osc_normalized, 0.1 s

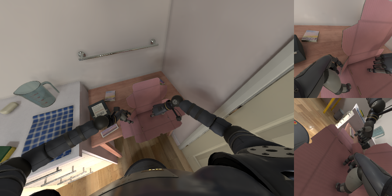R 466 -148 17, 26 3 -97, -9 100 1, 41, tips 11 9 124, 13 86 125, 7 44 66, -10 41 59, -21 41 53. L 449 44 66, -12 -70 -70, -96 -9 26, 37, tips 15 -11 124, 15 -84 125, 6 -44 75, -10 -40 66, -21 -39 60. Base. Head -10 52. Camera 120 -11 692, 61 -11 -79, -17 -98 0

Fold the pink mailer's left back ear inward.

[0.000, 0.000, 0.000, 0.000, 0.000, 0.000, 0.10, 0.005, -0.008, -0.001, 0.000, 0.000, 0.000, 0.000, 0.000, 0.000, 0.000, -0.004, 0.006, -0.001, -0.005, 0.012, -0.021, -0.054, 0.011, 0.077, -0.031, 0.015, 0.24, 0.000, 0.000, 0.000, -0.002, 0.005, 0.006, 0.000, 0.000, 0.000, 0.000, 0.000, 0.000, 0.000, 0.000, 0.000, 0.000, 0.000, 0.000, 0.000, 0.000]
